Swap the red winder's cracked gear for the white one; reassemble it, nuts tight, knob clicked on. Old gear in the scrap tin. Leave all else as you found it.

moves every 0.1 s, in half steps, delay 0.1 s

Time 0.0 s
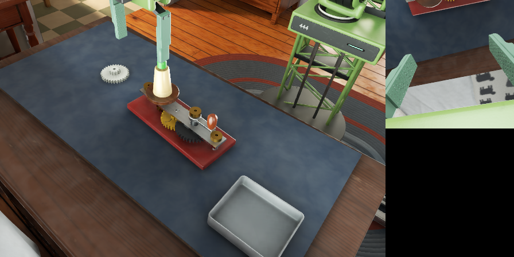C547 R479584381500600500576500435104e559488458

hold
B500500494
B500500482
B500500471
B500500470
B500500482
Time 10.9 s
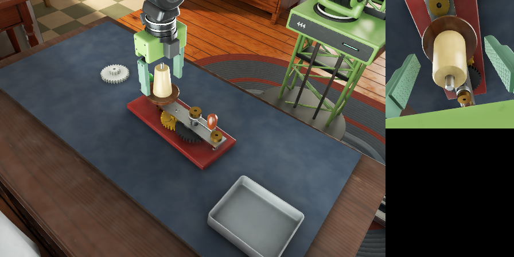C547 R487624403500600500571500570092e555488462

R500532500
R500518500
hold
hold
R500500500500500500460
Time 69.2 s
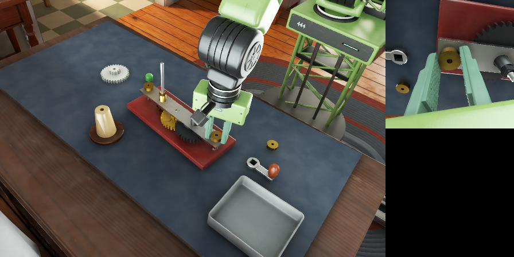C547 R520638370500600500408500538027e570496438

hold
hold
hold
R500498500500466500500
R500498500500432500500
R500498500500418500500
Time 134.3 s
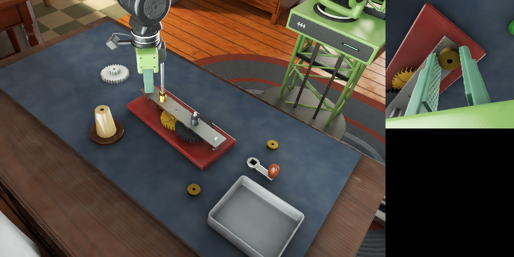C547 R477637412500600500483500599027e544495464

hold
R500500500500534500510
R500500500502568500507
R500500500502580500500
R500500500500580500500
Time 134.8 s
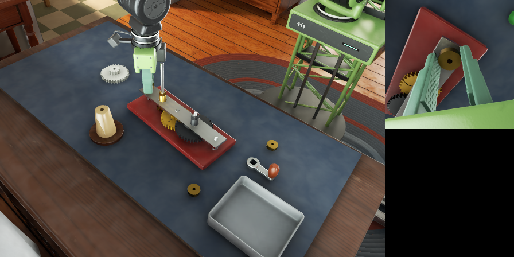C547 R477637413500600500506500600034e544495464

R500500500500580500500
R500500500500580500500
R500500500500580500500
R500500500500580500500
R500500500500580500500
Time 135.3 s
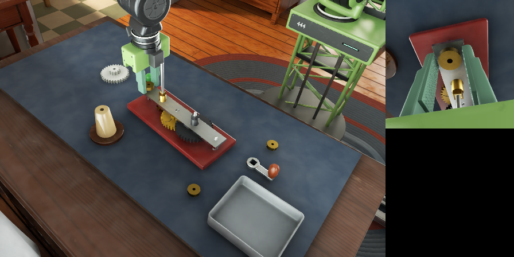C547 R477637412500600500573500569034e544495464

R500500500500580500500
R500500500500580500500
R500500500500580500500
R500500500500544500490
R500500500500480500500
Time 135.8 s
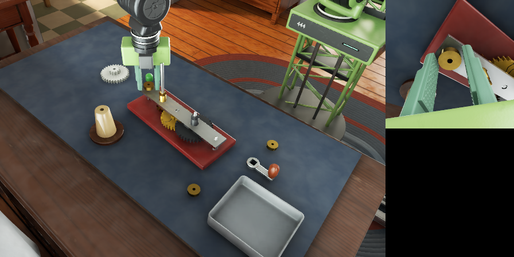C547 R477637412500600500600500500034e544495464

R500500500500436500500
R500500500500420500500
R500500500500418500500
R500500500500420500495
R500500500500420500500
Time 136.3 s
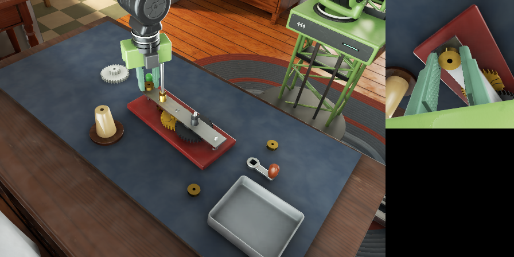C547 R477637412500600500588500547027e544495464

R500500500500420500500
R500500500500420500500
R500500500500420500500
R500500500500420500500
R500500500500420500500
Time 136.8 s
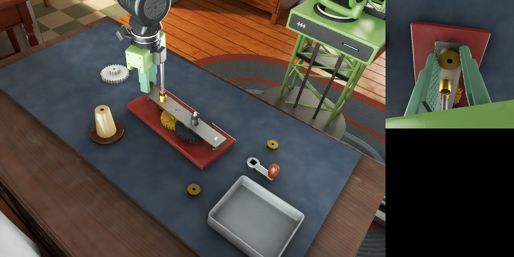C547 R477637412500600500532500595027e544495464

R500500500500430500510
R500500500500486500506
R500500500500548500500
R500500500500576500500
R500500500500580500500
